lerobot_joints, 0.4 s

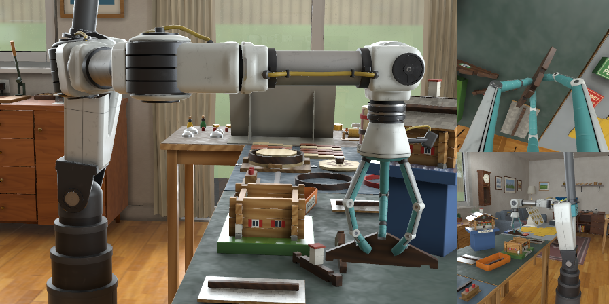R joints 104 62 -96 69 -87 90 -73, 620 -454 86, 1 0 -100, -17 -99 0, 27, tips 0 -7 200, 22 13 200, -22 13 200. Torso joints 252. Base. Camera 432 -1606 425, -5 99 -16, 100 6 1
{"j1.pos": 103.6, "j2.pos": 62.0, "j3.pos": -96.4, "j4.pos": 69.4, "j5.pos": -87.4, "j6.pos": 89.8, "j7.pos": -72.9, "grip.pos": 15, "thumb_x.pos": 0.0, "thumb_y.pos": -7.4, "thumb_z.pos": 199.9, "index_x.pos": 22.3, "index_y.pos": 13.2, "index_z.pos": 199.6, "middle_x.pos": -22.0, "middle_y.pos": 13.4, "middle_z.pos": 199.5, "t1.pos": 252.3, "forward.pos": 0.0, "left.pos": 0.0, "turn_left.pos": 0.0}

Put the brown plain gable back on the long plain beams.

{"j1.pos": 108.1, "j2.pos": 65.0, "j3.pos": -93.9, "j4.pos": 89.7, "j5.pos": -85.9, "j6.pos": 96.2, "j7.pos": -30.4, "grip.pos": 7, "thumb_x.pos": 0.0, "thumb_y.pos": 0.7, "thumb_z.pos": 196.5, "index_x.pos": 19.5, "index_y.pos": 7.2, "index_z.pos": 198.6, "middle_x.pos": -19.9, "middle_y.pos": 7.8, "middle_z.pos": 198.6, "t1.pos": 252.2, "forward.pos": 0.0, "left.pos": 0.1, "turn_left.pos": 0.0}
